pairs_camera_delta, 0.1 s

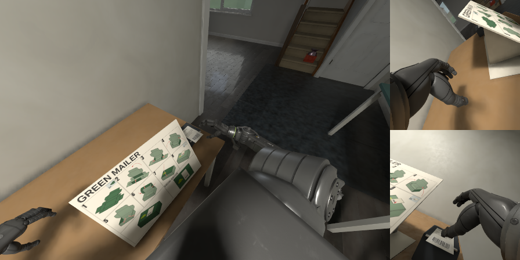R 50 6 661, -85 27 45, -46 -79 -40, 65, tips 12 0 105, 20 78 106, 6 79 105, -8 34 56, -18 33 50. L -458 296 392, 4 44 90, -16 89 -43, 58, tips 13 -4 105, 18 -75 105, 3 -75 105, -11 -75 102, -23 -75 92. Base. Head -41 49. Camera 663, 0 -66 -75

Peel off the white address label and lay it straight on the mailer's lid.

R: position x=+3 y=+40 z=+51 rotation rx=-0.1 ry=+0.3 rz=-0.2 grip=-20 thumb thumb_x=+0 thumb_y=+12 thumb_z=+0 index index_x=+0 index_y=-11 index_z=+0 middle middle_x=+0 middle_y=-12 middle_z=+0 ring ring_x=+0 ring_y=+0 ring_z=+0 little little_x=+0 little_y=+0 little_z=+0 | L: position x=+0 y=+0 z=+0 grip=-1 thumb thumb_x=-1 thumb_y=+0 thumb_z=-1 index index_x=+0 index_y=+0 index_z=+0 middle middle_x=+0 middle_y=+0 middle_z=+0 ring ring_x=+0 ring_y=+0 ring_z=+0 little little_x=+0 little_y=-1 little_z=-1 | base forward=+0 left=+0 turn_left=+0.0
